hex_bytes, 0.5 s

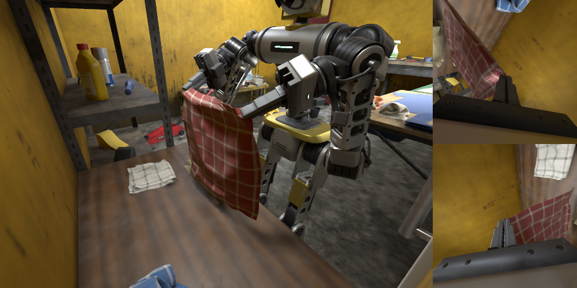R -84 130 595, -69 44 -57, 38 89 24, 2. L 59 130 377, -90 44 -5, -31 -71 -63, 2. Base. Camera 1269, -1 46 89, 100 2 0

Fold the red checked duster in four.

8008077E580B80D802FFF7F77EE7EB7F77EE7FFFFF800800800
